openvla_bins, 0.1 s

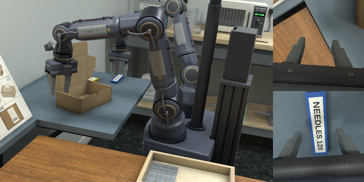R -98 -99 1957, -9 94 34, -97 -16 19, 66. L -289 -2 1354, -16 91 37, 72 -15 67, 50. Base. Camera 617, 9 -94 -34

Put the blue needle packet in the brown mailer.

127 133 130 128 129 128 108 128 128 128 128 128 128 115 128 128 128
